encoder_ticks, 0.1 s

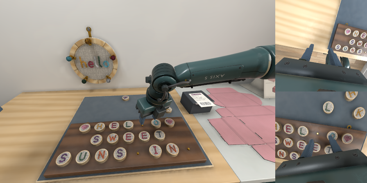R joints 117 32 -110 116 -86 67 -121, 431 -72 88, 25 11 -96, 39 -92 0, 50. L joints 134 77 -99 115 -71 110 -140, 352 360 230, 14 0 -99, 0 -100 0, 50. Torso joints 263. Base. Camera 119 -6 413, 85 -6 -53, -7 -100 0
3376,2408,794,3363,1075,2813,677,50,3569,2926,924,3352,1240,3302,460,50,263,0,0,2048

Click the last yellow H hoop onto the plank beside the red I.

3348,2398,791,3244,1113,2844,598,49,3569,2926,924,3352,1239,3302,460,49,263,0,0,2048
